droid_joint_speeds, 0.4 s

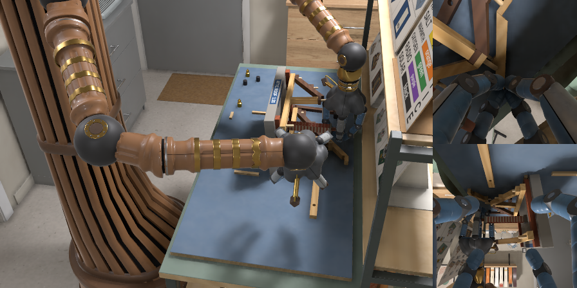R joints 64 66 -89 80 113 -76 -127, 708 -302 209, 0 74 -67, -71 47 53, 100, tips 0 -60 179, 60 0 178, 0 60 179, -60 0 178. L joints 5 81 -116 51 100 -65 -50, 812 -2 82, -2 0 -100, 11 99 0, 5, tips 0 12 179, 13 0 179, 0 -13 180, -13 0 180. Torso joints 509. Base. Camera 759 -1334 1052, -21 76 -61, 97 22 -5

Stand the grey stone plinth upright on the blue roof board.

[0.00, 0.00, 0.00, 0.00, 0.00, 0.00, 0.00, 0.49, 0.000, 0.000, 0.000, 0.000, 0.000, 0.000, 0.000, 0.000, 0.000, 0.000, 0.000, 0.000, -0.10, -0.06, 0.09, -0.30, 0.11, -0.17, -0.27, 1.00, 0.000, -0.009, -0.004, -0.010, -0.001, -0.003, 0.001, 0.013, -0.006, 0.014, -0.001, -0.005, 0.000, 0.000, 0.000, 0.000]
